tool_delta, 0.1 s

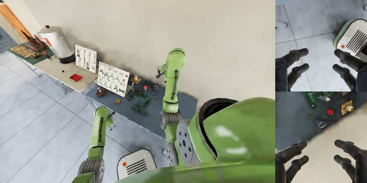R 197 455 500, 9 87 49, -54 -37 76, 56, tips 18 -36 147, 18 36 147, -18 36 147, -18 -36 147. L -250 838 273, 0 100 0, 75 0 -66, 52, tips 18 34 147, 18 -34 146, -18 -34 146, -18 34 146. Base. Head -19 52. Camera 894, 0 79 62, 100 0 0

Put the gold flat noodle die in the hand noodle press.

R500500500500500500501t500499500i500500500m500500500r500500500 L500500500500500500501t500500499i500499500m500499500r500501500 B522498493
